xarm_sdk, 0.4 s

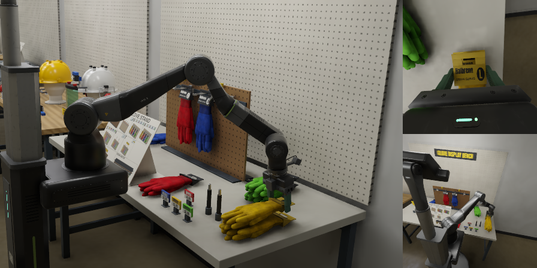R 604 -442 68, 19 1 -98, 0 -100 -1, 71. Base. Camera -533 -1518 718, 57 78 -25, 81 -58 4
arm.set_servo_cartesian([604.0, -442.2, 68.3, -179.1, -10.7, -0.4])
arm.set_gripper_position(550)
base.move(0.0, 0.0, 0.0)

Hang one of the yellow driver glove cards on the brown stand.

arm.set_servo_cartesian([603.0, -441.4, 139.1, -179.6, -9.0, -0.2])
arm.set_gripper_position(517)
base.move(-0.1, -0.1, 0.0)
